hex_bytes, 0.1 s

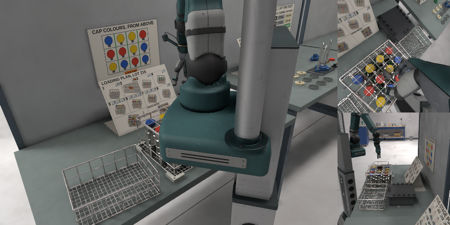R 17 368 944, -46 80 -38, 61 60 52, 30, tips 15 29 124, 22 74 99, 5 75 104. Base. Camera 1443, -3 46 89, 100 6 0

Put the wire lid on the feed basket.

800800800800800800AEC800800800800800800800800800800800800
